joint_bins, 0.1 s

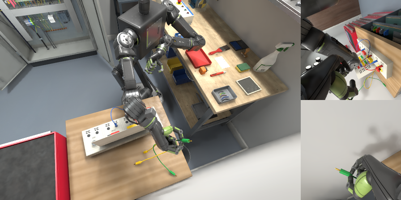R joints 55 36 24 85 37 -92 75, 591 -502 346, 74 61 -29, 50 -78 -37, 0, tips 18 37 106, 19 55 108, 7 45 63, -10 42 56, -22 42 51. L joints 64 6 -82 133 21 -55 -29, 266 -209 214, 71 -63 -31, 66 75 1, 15, tips 18 -25 106, 17 -68 108, 6 -43 74, -10 -40 66, -22 -40 59. Torso joints 468. Base. Camera 556 -703 894, -27 42 -87, 81 59 4

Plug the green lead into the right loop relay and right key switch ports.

135 129 132 121 142 134 111 0 128 128 128 128 128 128 128 128 128 128 128 128 128 128 128 128 128 128 128 128 128 128 40 128 128 128 128 128 128 128 128 128 128 128 128 128 128 128 128 128 128 128
